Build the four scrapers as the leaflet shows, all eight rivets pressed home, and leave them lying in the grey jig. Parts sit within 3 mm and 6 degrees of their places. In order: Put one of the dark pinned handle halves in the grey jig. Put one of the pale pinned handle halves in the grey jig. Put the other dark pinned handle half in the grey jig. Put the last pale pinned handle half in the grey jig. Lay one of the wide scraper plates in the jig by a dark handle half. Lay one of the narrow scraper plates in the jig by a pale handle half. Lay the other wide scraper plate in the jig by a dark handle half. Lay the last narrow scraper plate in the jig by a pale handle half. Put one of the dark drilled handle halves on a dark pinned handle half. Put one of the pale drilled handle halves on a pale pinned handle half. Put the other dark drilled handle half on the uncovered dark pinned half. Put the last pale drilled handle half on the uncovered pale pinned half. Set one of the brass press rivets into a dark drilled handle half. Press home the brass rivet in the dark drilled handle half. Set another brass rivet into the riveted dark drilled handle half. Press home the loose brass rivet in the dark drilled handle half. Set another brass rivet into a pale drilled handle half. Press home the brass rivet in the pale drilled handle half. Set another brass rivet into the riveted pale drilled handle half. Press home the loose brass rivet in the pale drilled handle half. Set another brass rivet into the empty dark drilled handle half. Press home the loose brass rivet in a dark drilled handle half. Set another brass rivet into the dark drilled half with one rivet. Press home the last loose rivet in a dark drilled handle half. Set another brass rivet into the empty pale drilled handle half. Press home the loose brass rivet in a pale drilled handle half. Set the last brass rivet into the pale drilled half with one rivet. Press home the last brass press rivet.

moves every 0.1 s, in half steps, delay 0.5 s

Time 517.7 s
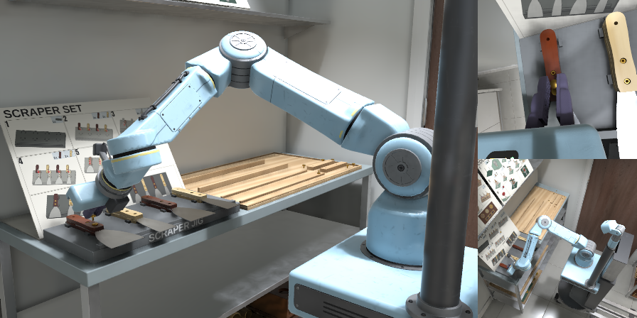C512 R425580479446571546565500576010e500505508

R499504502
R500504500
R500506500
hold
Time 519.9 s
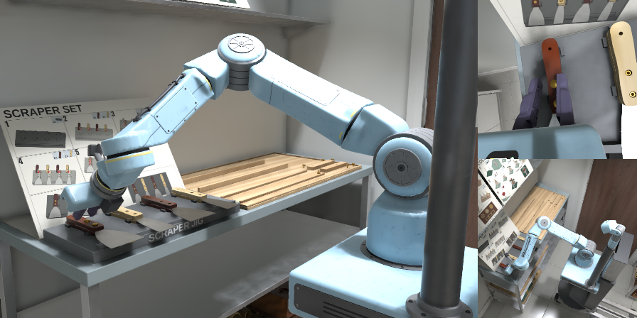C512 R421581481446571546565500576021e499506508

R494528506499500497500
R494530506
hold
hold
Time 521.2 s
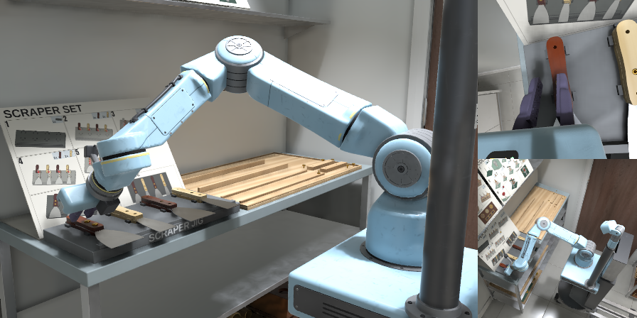C512 R421580481446571546565500576021e499506508

R570502585e583486552
R569500584e587488550
R568498585e589490547
R571500587e593490543
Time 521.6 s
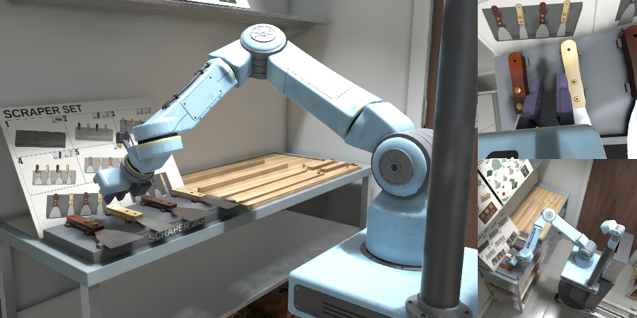C512 R435577497446571546565500576018e513500521

R572502586e595492536
R570500585e597496533
R569500584
R569500586
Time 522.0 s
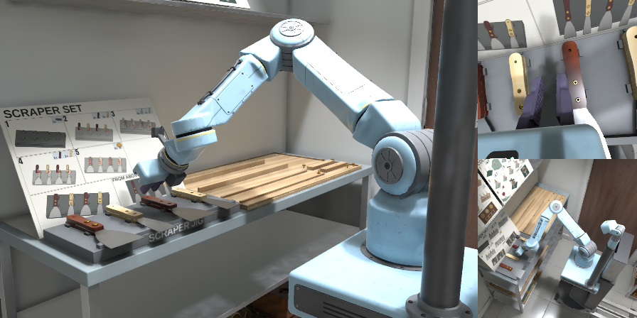C512 R450577515446571546565500576018e531496533

R570500585e596502516
R572500586
R570500585
R569500586
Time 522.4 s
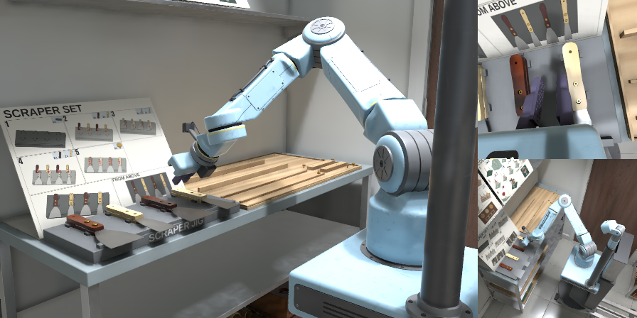C512 R465577534446571546565500576018e552495541

R570500585e581508498
R570502585e576510497
R570500585e563502492
R570500585e552496487
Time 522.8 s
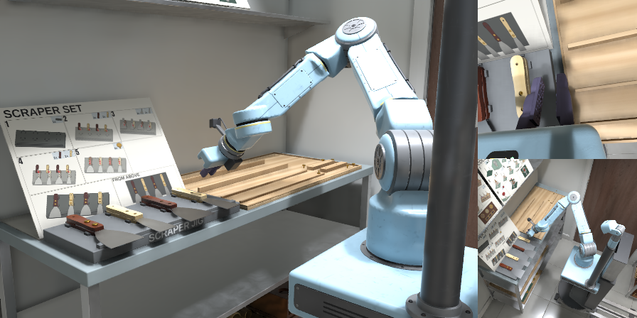C512 R481577553446571546565500576018e573494545

R570502585e542494485
R570502585e530490485
R570500582e514484485
R570500582e492476486
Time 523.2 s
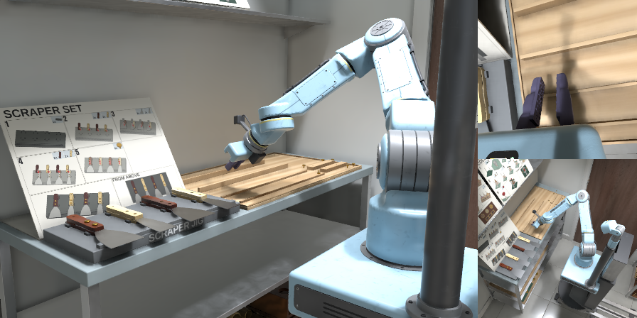C512 R496577572446571546565500576018e591495544

R569502584
R569502586
R569500584500498500500
R570498582
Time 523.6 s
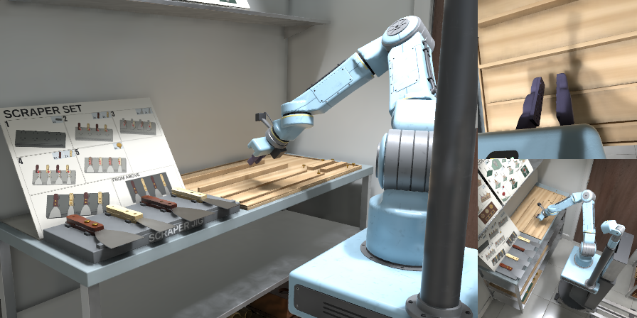C512 R512577590446571545565500576018e600494541

R571500583e485524521
R571506583
R566512580
R560522571
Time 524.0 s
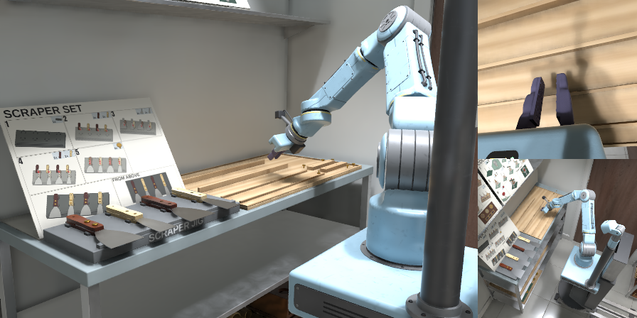C512 R527577609446571546565500576018e593488539

R552530562
R543536549
R531534538
R520522521
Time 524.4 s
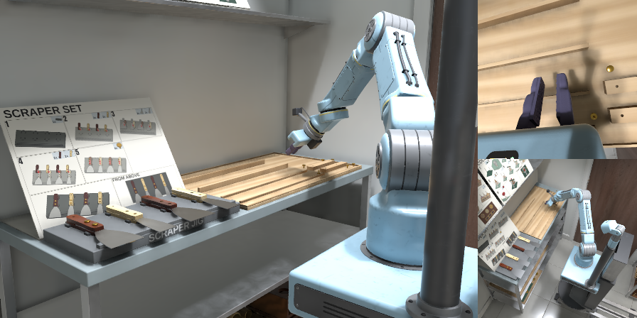C512 R543577627446571545564501577018e588492542

hold
hold
hold
R490512505
